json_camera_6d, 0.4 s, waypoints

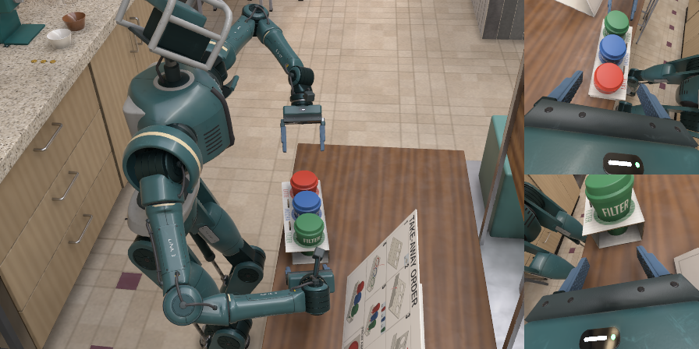R 116 251 1580, -3 -15 99, 100 -7 2, 85. L 120 -78 1754, 3 99 -10, -100 3 4, 97. Base. Camera 1250, -6 -77 -64
{"right": {"position": [0.116, 0.251, 1.580], "rotation": [-0.061, -0.987, -0.147, 0.998, -0.065, 0.023], "gripper": 0.085}, "left": {"position": [0.120, -0.078, 1.754], "rotation": [-0.045, -0.097, -0.994, -0.999, 0.031, 0.043], "gripper": 0.097}, "base": [0.000, 0.000, 0.000]}

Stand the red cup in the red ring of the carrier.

{"done": true}
